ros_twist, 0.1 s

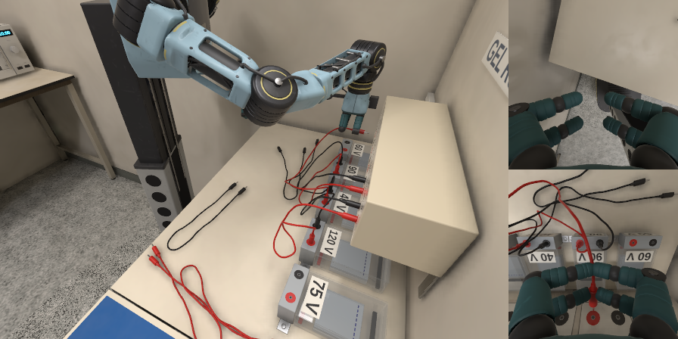R 546 -98 186, 3 -1 -100, 38 93 0, 0, tips 19 -4 106, 19 5 106, -19 10 106, -19 -10 107. L 225 247 56, 14 -1 -99, -6 -100 0, 24, tips 19 20 109, 19 -20 109, -19 -20 109, -19 20 109. Base. Camera 312 -768 580, -6 78 -63, 100 7 -2

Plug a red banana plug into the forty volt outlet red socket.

right_twist: {linear: {x: 0.046, y: -0.015, z: 0.000}, angular: {x: -0.08, y: -0.03, z: 0.02}}
right_gripper: {position: 0.000}
right_thumb: {thumb_x: 0.000, thumb_y: 0.000, thumb_z: 0.000}
right_index: {index_x: 0.000, index_y: 0.000, index_z: 0.000}
right_middle: {middle_x: 0.000, middle_y: 0.000, middle_z: 0.000}
right_ring: {ring_x: 0.000, ring_y: 0.000, ring_z: 0.000}
left_twist: {linear: {x: 0.000, y: 0.000, z: 0.000}, angular: {x: 0.00, y: 0.00, z: 0.00}}
left_gripper: {position: 0.024}
left_thumb: {thumb_x: 0.000, thumb_y: 0.000, thumb_z: 0.000}
left_index: {index_x: 0.000, index_y: 0.000, index_z: 0.000}
left_middle: {middle_x: 0.000, middle_y: 0.000, middle_z: 0.000}
left_ring: {ring_x: 0.000, ring_y: 0.000, ring_z: 0.000}
cmd_vel: {linear: {x: 0.000, y: 0.000}, angular: {z: 0.00}}
